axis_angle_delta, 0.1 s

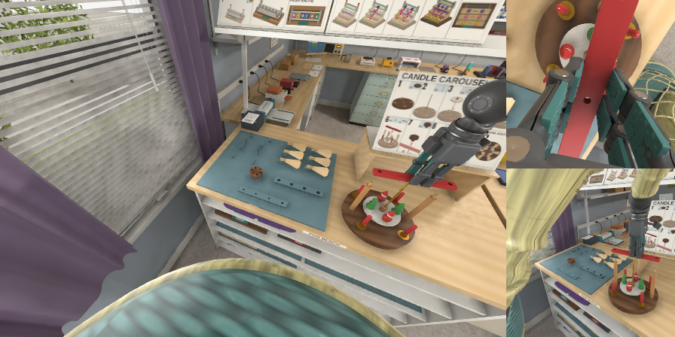R 639 -298 261, 0 0 -100, -99 -12 0, 25. Camera 125 30 660, 64 26 -72, 38 -93 0

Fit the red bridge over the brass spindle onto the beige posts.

position: 0.0 0.0 -0.2; gripper: 1.2
